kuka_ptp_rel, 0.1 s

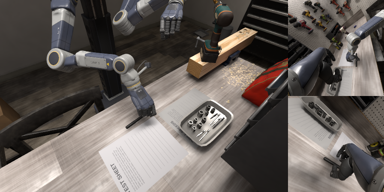R joints 34 51 -70 76 27 -65 33, 617 -164 28, -1 -1 -100, 100 4 -1, 17, tips 17 25 106, 17 69 108, 6 43 75, -10 40 66, -21 39 60. L joints -49 68 59 99 -5 -109 -70, 530 6 277, 26 -27 -93, -45 82 -36, 17, tips 16 -24 106, 17 -70 107, 6 -43 74, -10 -40 66, -21 -39 60. Torso joints 600. Camera 917 -413 573, -52 42 -75, 62 78 0

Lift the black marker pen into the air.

R: PTP_REL {A1 -0.05, A2 -0.03, A3 -0.01, A4 -0.13, A5 -0.02, A6 0.11, A7 -0.01}
R: GRIP(17.2)
L: GRIP(17.3)
